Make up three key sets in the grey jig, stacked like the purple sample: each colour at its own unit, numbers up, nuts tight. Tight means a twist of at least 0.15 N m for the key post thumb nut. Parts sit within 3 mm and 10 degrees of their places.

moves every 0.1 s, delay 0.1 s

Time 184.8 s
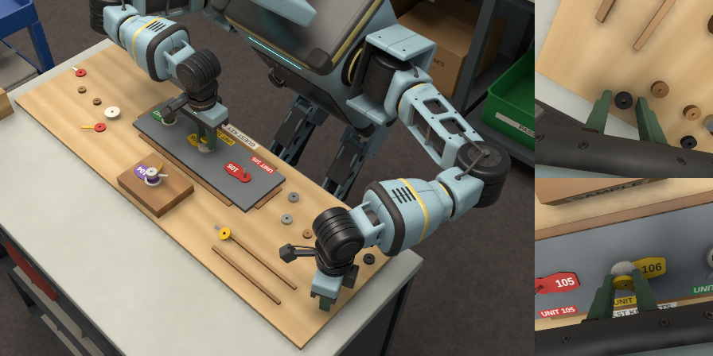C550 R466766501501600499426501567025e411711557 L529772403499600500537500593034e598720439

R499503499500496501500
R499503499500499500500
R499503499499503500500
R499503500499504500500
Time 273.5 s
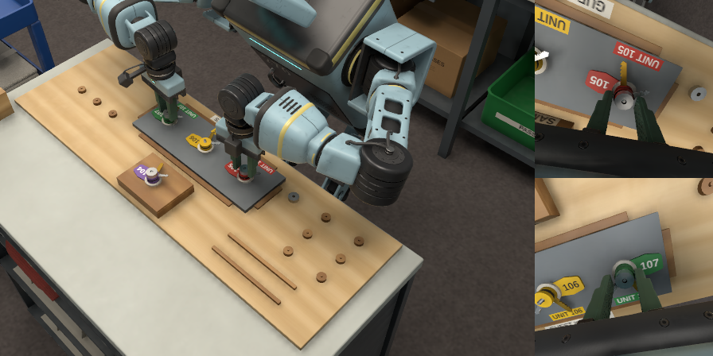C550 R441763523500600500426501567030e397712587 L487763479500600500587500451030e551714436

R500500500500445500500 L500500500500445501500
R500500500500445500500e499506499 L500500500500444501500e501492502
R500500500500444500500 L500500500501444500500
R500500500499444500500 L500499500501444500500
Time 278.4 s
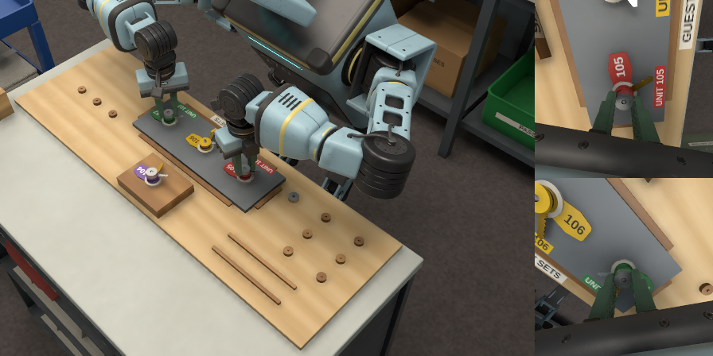C550 R441763524500600500403500474022e397716587 L487763479500600500589500546022e552710436

R500500500500545500500
R500500500500553500500
R500500500500555500500
R500500500500556500500e501492502
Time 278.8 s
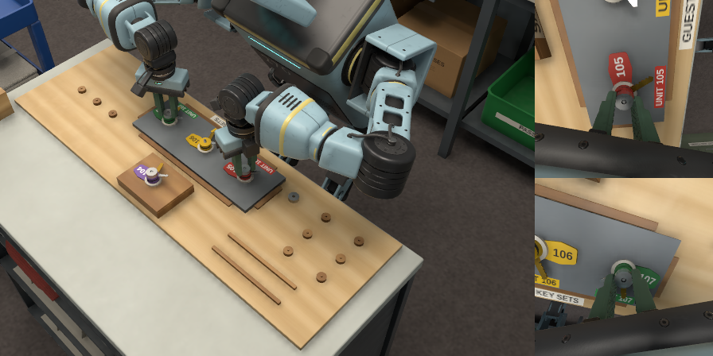C550 R441763524500600500406501535022e397715587 L487763479500600500589500546022e552710436

R500500500500553500500
R500500500500481500500 L500500500500500500500
R500500500500460500500
hold
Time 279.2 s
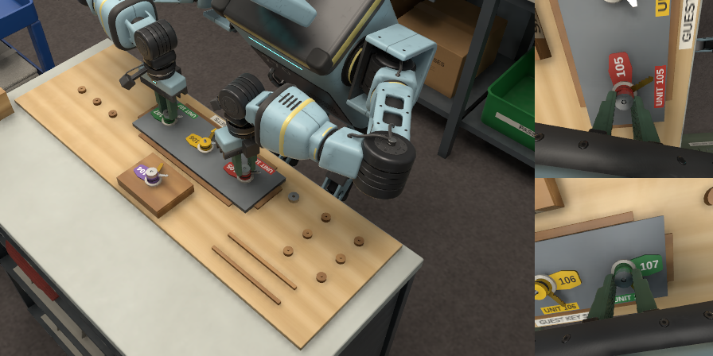C550 R441763524501600499419501558024e397713587 L487763479499600500589500546022e552710436

hold
hold
R500500500500511500500 L500500500500510500500
R500500500500522500500 L500500500500521500500
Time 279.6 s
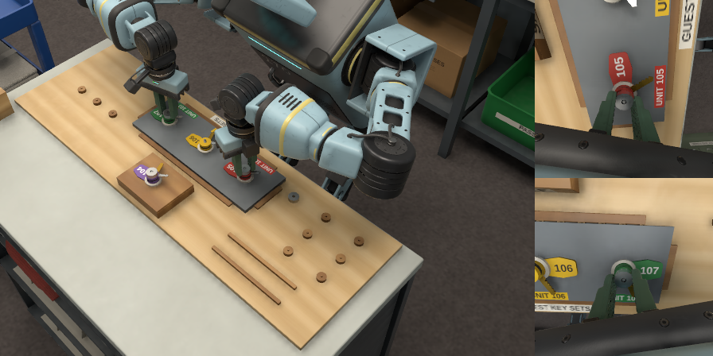C550 R441763524500600500413501549023e397714587 L487763479500600500590500544022e552710436

R500500500500525500500 L500500500500525500500
R500500500500523500500 L500500500500523500500
R500500500500516500500 L500500500500515500500
R500500500500505500500 L500500500500505500500
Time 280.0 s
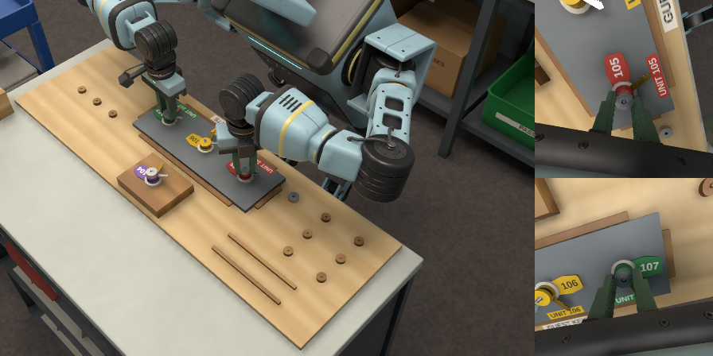C550 R441763524500600499434501575024e397714587 L487763479499600500599501513022e552712436

R500500500500492500500 L500500500500492500500
R500500500500483500500 L500500500500484500500e500496501
R500500500500487500500 L500500500500488500500
L500500500500495500500
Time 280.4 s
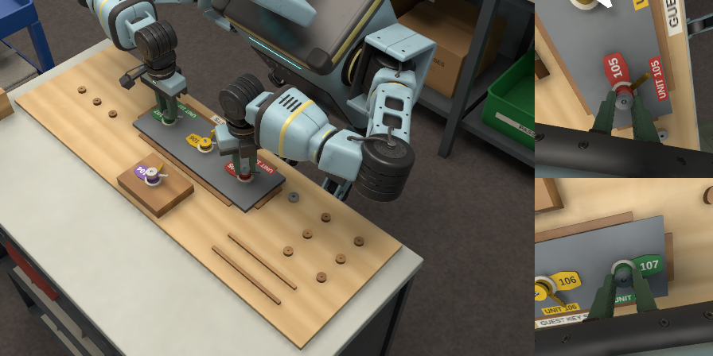C550 R441763524500600499424501566024e397714587 L487763479499600500597500526022e552712436

hold
hold
R500500500500499500540 L500500500500500500512
R500500500500499500540
R500500500500500500540
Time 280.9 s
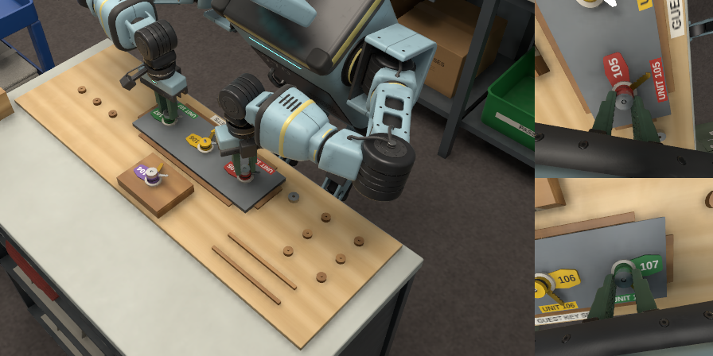C550 R441763524500600499423501564024e397714587 L487763479499600500596500528023e552711436

R500500500500500500540
R500500500500500500540
R500500500500500500540
R500500500500500500531
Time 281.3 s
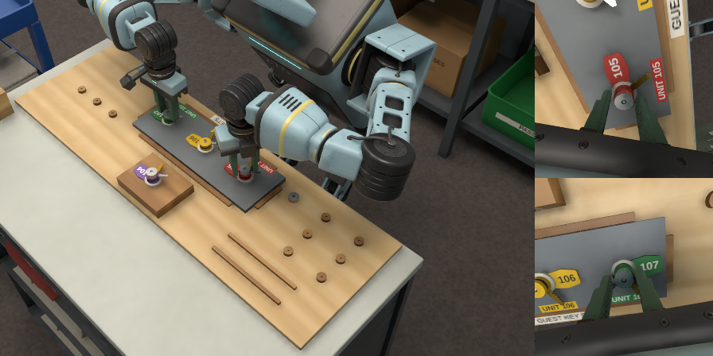C550 R441763524500600499424501565039e397714587 L487763479499600500596500528034e552711436

hold
hold
hold
R500499500 L500499500
R499492501 L502493499500498500500
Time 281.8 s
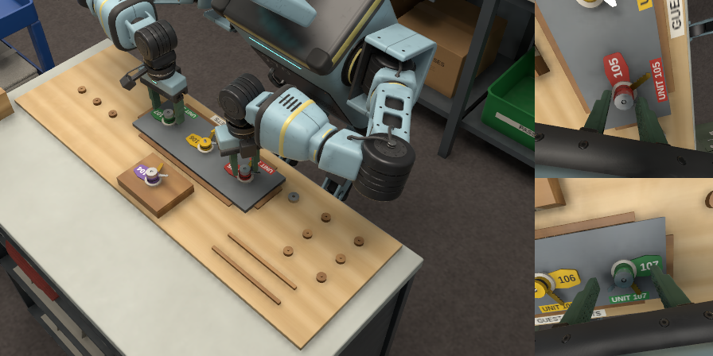C550 R441763524500600499424501565070e397714587 L487763479499600500596500528034e552711436

R496483504 L505487498500493500500
R489475510e500488514 L514488494500483500500
R482469517e499486524 L522494490500473500500
R478464522e499486531 L527499487500467500500
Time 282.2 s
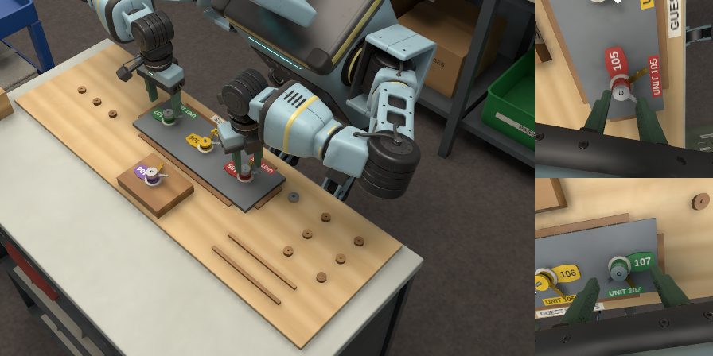C550 R439757526500600499424501565070e397711590 L490759478499600500592500540034e555709436

R475462525 L529502487500464500500
R473470527501499500500 L529505487500463500500e538501499
R474480526 L529507486500463500500e537503501
R479492520 L527509487500465500500e534507502
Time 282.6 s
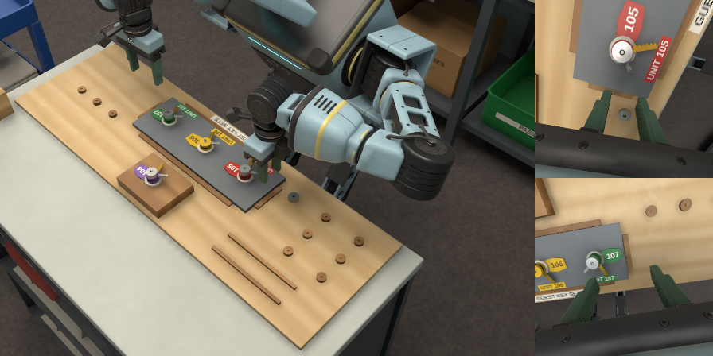C550 R428742536500600499423501564070e397707604 L502760472499600500559500581034e571710435

R485500513 L524511489500469500500e530507503
R492502506 L517510491500477500500
L511507494500485499500
L506504497500493499500
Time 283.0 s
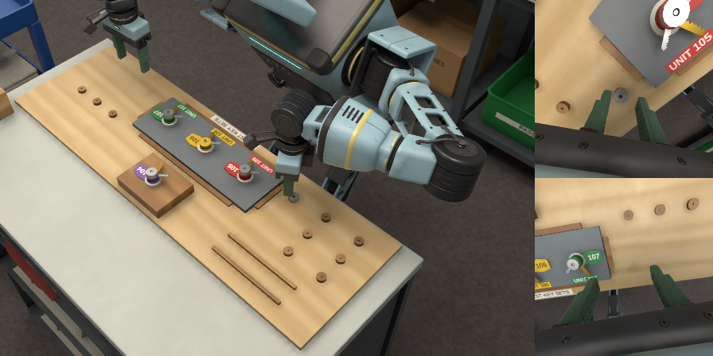C550 R421740542500600500423500564070e396708612 L512764467499600500517500598034e584712436

hold
hold
hold
L500507500
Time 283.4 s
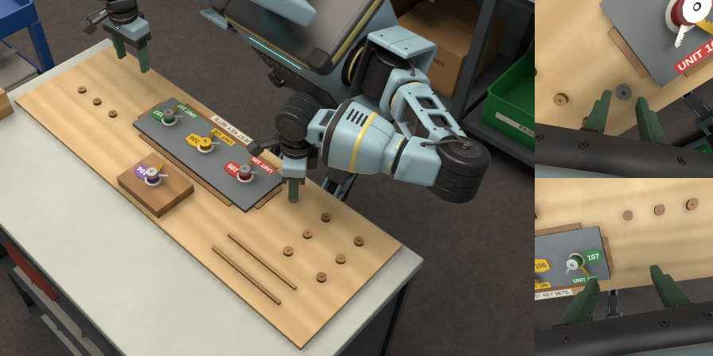C550 R421740542500600500423500564070e396708612 L514765466500600500511500599034e586713436

L500515500
L501517500
L500514500
R500500501 L500508500
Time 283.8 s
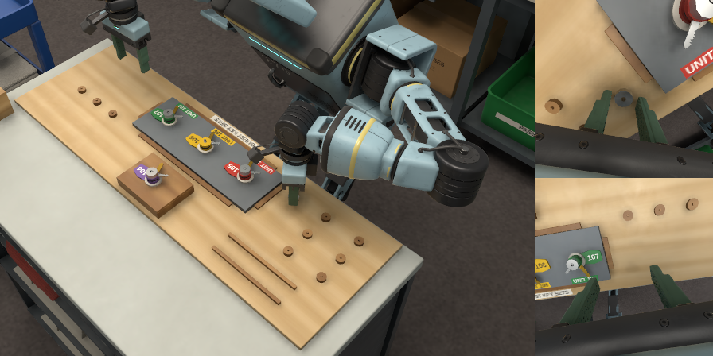C550 R421740542500600500423500564070e396708612 L514771466500600500511500599034e586716436

hold
hold
hold
L500500500500500501485
hold
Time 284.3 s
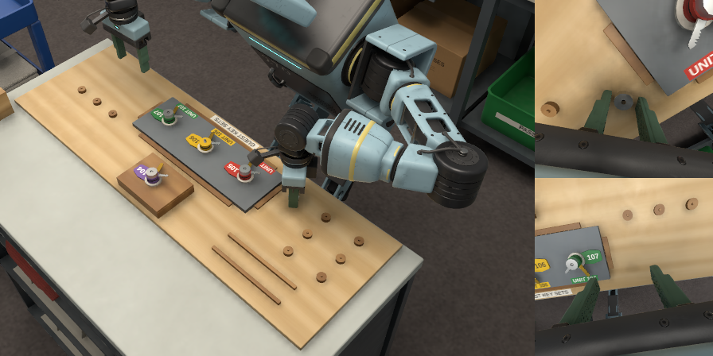C550 R421740543500600500423500564070e397708612 L514772466500600500511500599034e586717436

hold
hold
L499495501
L498487501500498500496
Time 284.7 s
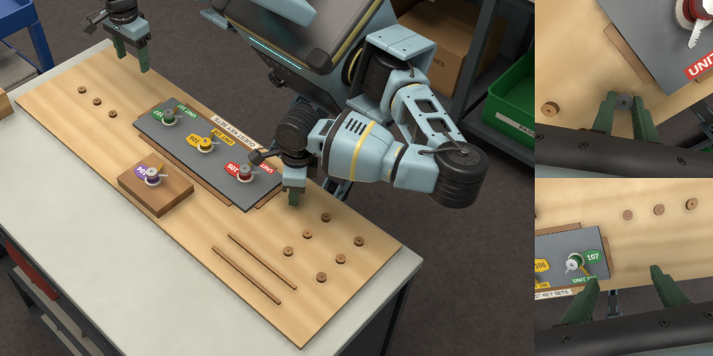C550 R421740543500600500423500564070e397708612 L514772467499600500511500599023e586717436

L492481505500490500500
L483480512500479499500e475483498
L474480518500471499500e463477499
L469480522500465500500e459476501
